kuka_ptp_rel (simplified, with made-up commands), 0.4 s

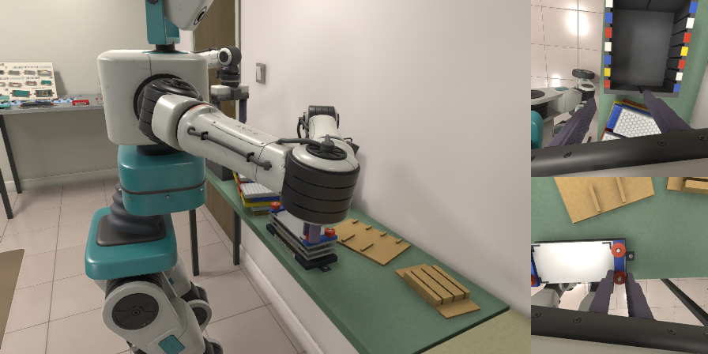R joints 74 64 -78 130 -97 93 70, 341 -246 85, 0 0 -100, -7 -100 0, 23. L joints 91 85 -77 134 100 -100 -19, 300 335 176, 0 0 -100, 94 35 0, 91. Torso joints 349. Base. Camera 1 -863 500, 32 87 -37, 94 -33 2

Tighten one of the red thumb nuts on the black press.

R: GRIP(38.2)
